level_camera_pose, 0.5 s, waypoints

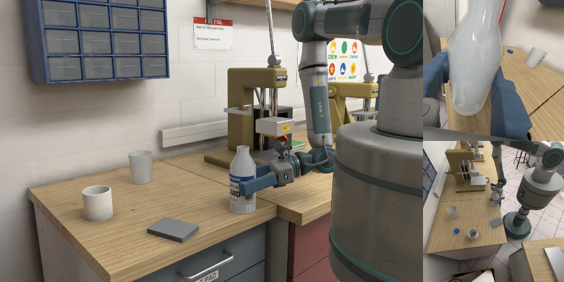R 58 308 888, -98 17 -11, -11 1 99, 73. Camera 380, 0 22 98, 100 1 0
R514577472402517489489501599073

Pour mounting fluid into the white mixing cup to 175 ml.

R506571468405528488493519598063
